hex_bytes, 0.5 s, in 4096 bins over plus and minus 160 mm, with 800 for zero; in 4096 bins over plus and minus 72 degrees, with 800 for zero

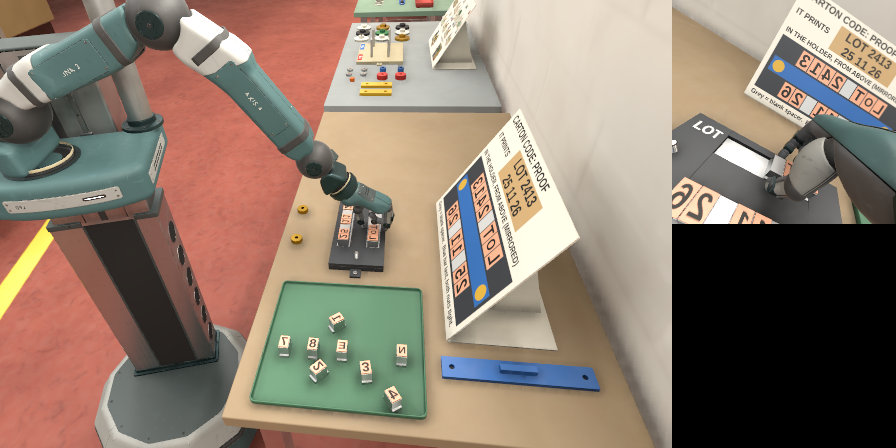R 60 635 764, 5 98 19, 97 -1 -24, 19, tips 15 22 125, 16 69 126, 6 44 71. Base. Camera 671, -3 63 77, 100 5 0

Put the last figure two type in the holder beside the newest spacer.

7D47DB6BF7FA7FF81CDCE8088307FA8037E67FA8007FF80C800800800
